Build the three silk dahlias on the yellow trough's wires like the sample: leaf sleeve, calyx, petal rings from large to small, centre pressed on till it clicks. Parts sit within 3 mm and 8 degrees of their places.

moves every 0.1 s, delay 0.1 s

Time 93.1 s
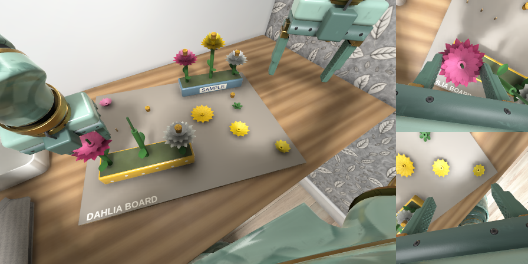C553 R547551322500600501597500476092e612518298 L438574295484595527587500549072e382519249 E476554

hold
L501498499
L500491499
L499484502500499500497
L494485512
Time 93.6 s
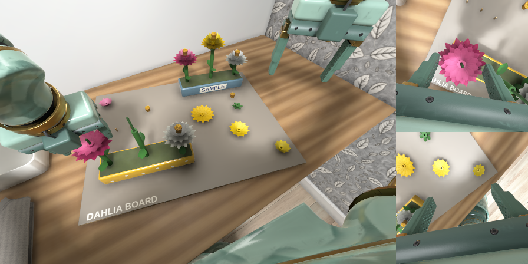C553 R547551322500600501597500476092e612518298 L438571295484595527587500550072e382517248 E476554

L488491523500499500497
L482499534500498500500
L479504541500497500497
L479510544500497500500
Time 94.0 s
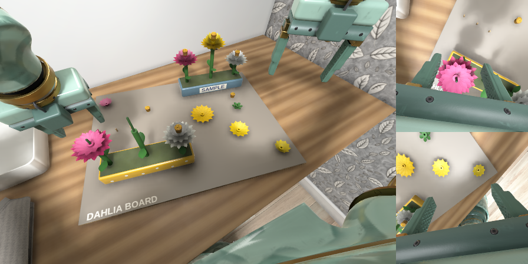C553 R547551322500600501597500476092e612518298 L431569309484595525585500552064e384517250 E476554

L479514544501497501497e508513514
L480519543501496501500e510516516
L481522541501496500497e512518518
L483525541501496500500e515520519
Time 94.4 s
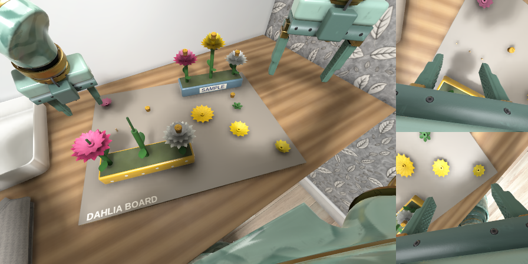C553 R547551322500600501597500476092e612518298 L422576328483595524582500557058e388523257 E476554

L484527540501496501497
L486528539501496501500
L487530539501496500497
L487530540501496500500
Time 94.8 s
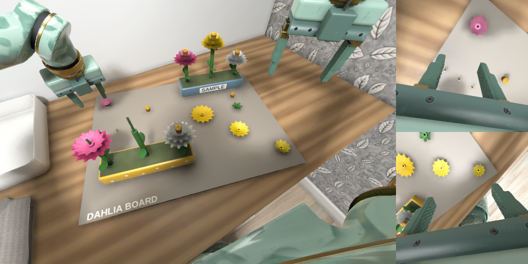C553 R547551322500600501597500476092e612518298 L416589346481595523578500562052e398532267 E476554

L487528538
L490524530502498501500
L494519520
L497510510
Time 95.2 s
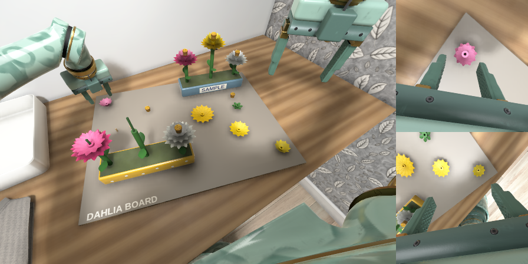C553 R547551322500600501597500476092e612518297 L411599359480595523576500565052e413540274 E476554

hold
hold
L501500500500500500500
hold
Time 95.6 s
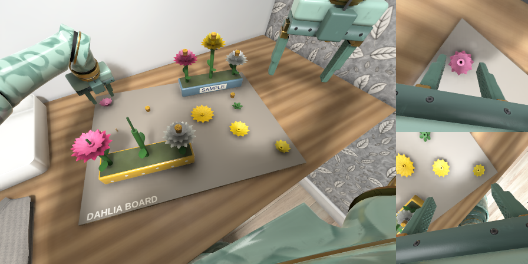C553 R547551322500600501597500476092e612518298 L411600360480595524576500565052e415541275 E476554

hold
L500504499
L500509499500500500497
L500511499
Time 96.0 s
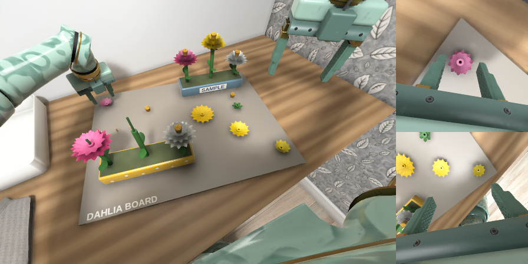C553 R547551322500600501597500476092e612518298 L411601360480595524576500565052e415542275 E476554

L500508500
L500504500
L500502499
L500501499
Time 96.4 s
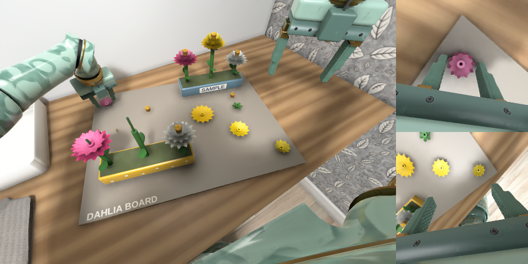C553 R547551322500600501597500476092e612518298 L411605360480595524576500565049e416544275 E476554

hold
L500500500500500500497
hold
hold
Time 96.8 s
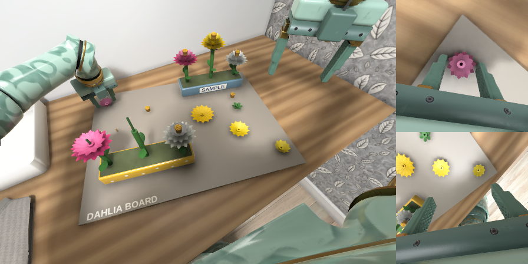C553 R547551322500600501597500476092e612518298 L411605360480595524576500565046e416544275 E476554

L500499499500500500497
hold
L500499499500500500497
L500499500
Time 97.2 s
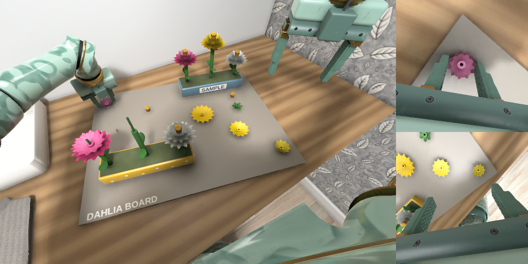C553 R547551322500600501597500476092e612518298 L411605360480595524576500565043e416544275 E476554

hold
L500498499
L501489497
L502479494
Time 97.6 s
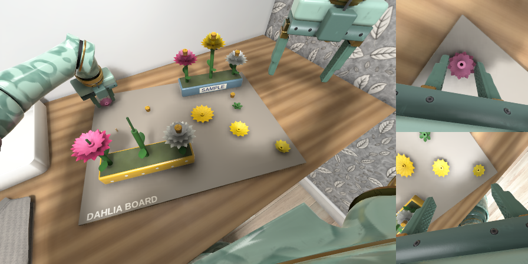C553 R547551322500600501597500476092e612518298 L411604360480595524576500565043e415543275 E476554

L506471484501501500500
L510467473500502500500
L512466466500502500500e463478479
L514468463500502500500
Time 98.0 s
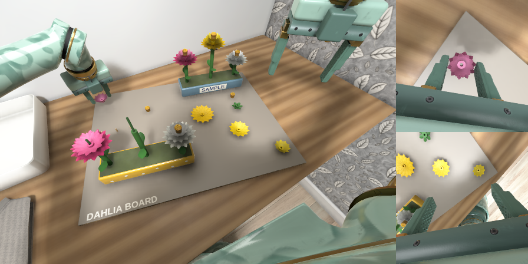C553 R547551322500600501597500476092e612518298 L415590350480595525578500563043e401533268 E476554

L514470462499502499500
L515470461499502499500
L516471460499503500500
L516473460499503500500
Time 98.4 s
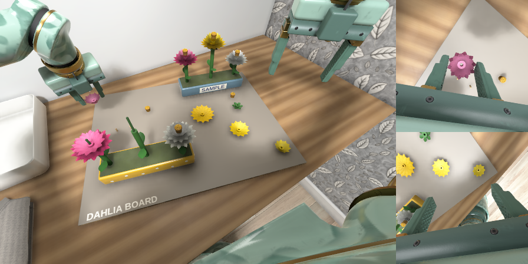C553 R547551322500600501597500476092e612518298 L420579335481595526580500561043e391524259 E476554

L517475460499503500500
L518476459499503500500
L519478457499502499500
L520482457499502499500
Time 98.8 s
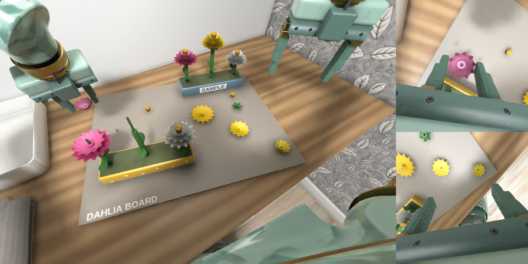C553 R547551322500600501597500476092e612518298 L429568315482595526582500557043e385516252 E476554

L521486456499502500500e494493490
L521490458499502500500e496495493
L516497467
L511502478
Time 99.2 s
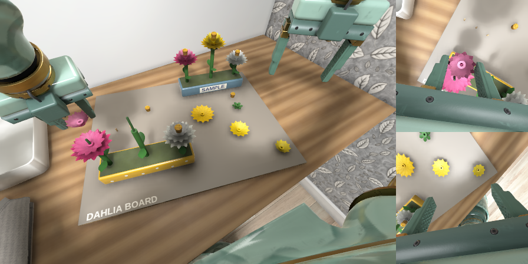C553 R547551322500600501597500476092e612518297 L437563298483595526584500555043e383513248 E476554

L506503489
hold
hold
hold
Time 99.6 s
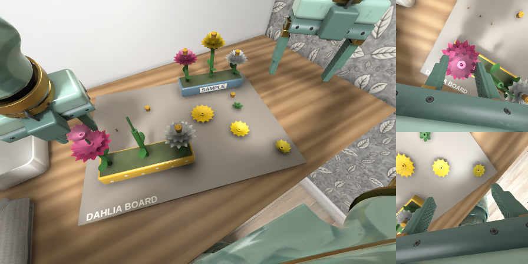C553 R547551322500600501597500476092e612518297 L438564295483595526584500555043e383513248 E476554

L500501499
L500504499
L500506499
L500508500
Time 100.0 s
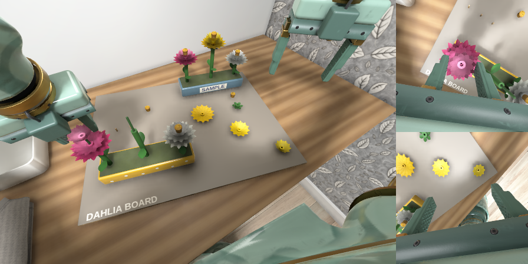C553 R547551322500600501597500476092e612518297 L438566295483595525584500555043e383514248 E476554

L500509500
L501509499
L500507499
L500504500
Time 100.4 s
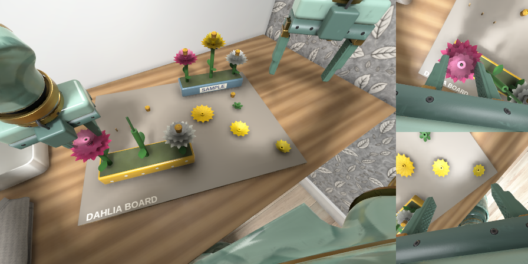C553 R547551322500600501597500476092e612518297 L438570295483595526584500555043e383516249 E476554

L500502500
hold
hold
L500500499500501500509
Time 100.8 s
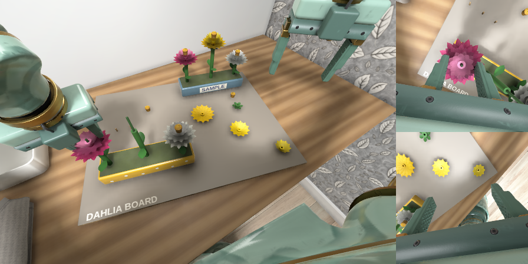C553 R547551322500600501597500476092e612518297 L438570295483595526584500555043e383517249 E476554

hold
L500500500500500500500
L500499500
R498500500500499500497 L500498499
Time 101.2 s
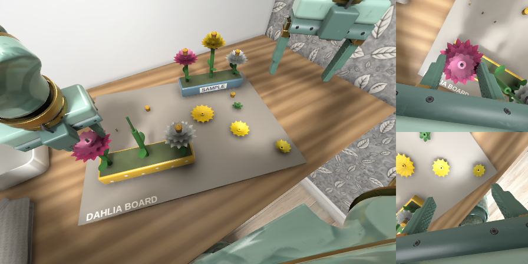C553 R547551322500600501597500476091e612518297 L438570295483595525584501554052e383517249 E476554

R489502503 L500491499
R477505507500499500497 L498484497
R465511511500498500500 L491482489500498500500
R458516513500498500497 L483484479500495500500
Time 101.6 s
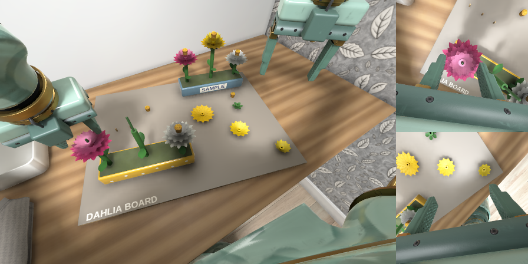C553 R535554326500600500598500479083e606514303 L435564292482595525583500556052e382514246 E476554

R455519513500497501500 L476485470500493500500
R454520513501497501497 L471485464499491500500
R454520513501497501500 L469486461497489498500
R454521513500496501497 L469487461495487496500
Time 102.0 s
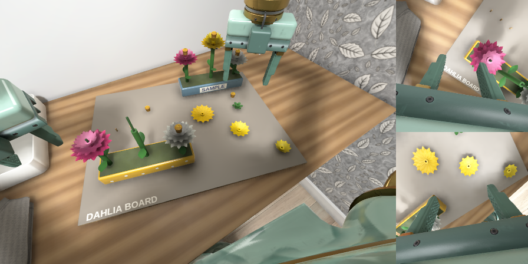C553 R516563332500600500599500483077e589512315 L423558277481596521574500567052e373512230 E476554

R455521513500495501500 L469488461493486494500
R455522513501496501497 L469488461492487492500
R455522513501496501500 L468489460492487491500
R455522513501495501497 L468490460493487492500
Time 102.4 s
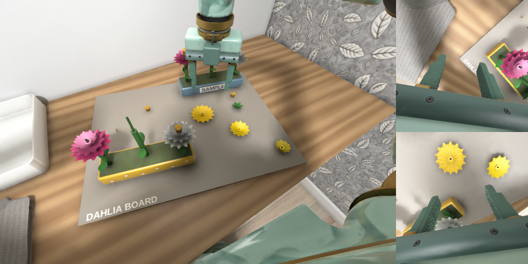C553 R496573337500600500599500490071e570514323 L410553260491599508559499580052e367516208 E476554

R455523513501495501500 L468490461494489492500
R455523513501496500497 L470491463495491493500
R456523513501496500500 L475496469496493495500
R456524513501496501497 L482500477497495497500
